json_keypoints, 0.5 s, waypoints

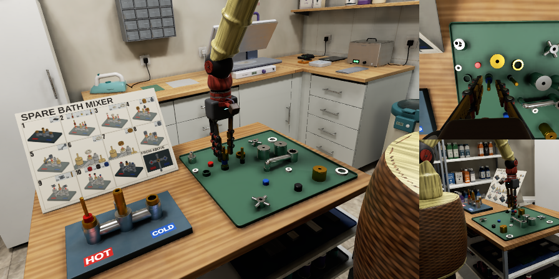R 636 96 75, 0 0 -100, -8 -100 0, 32. Base. Camera -20 533 486, 78 -46 -42, -54 -84 -7
{"arm": {"points": [635.9, 96.4, 195.2, 637.8, 122.3, 75.2, 633.5, 70.0, 75.3]}, "base": [0.0, 0.0, 0.000]}

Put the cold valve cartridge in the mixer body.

{"arm": {"points": [634.7, 95.2, 170.5, 636.2, 109.2, 50.5, 633.9, 81.9, 50.4]}, "base": [0.1, 0.1, 0.000]}
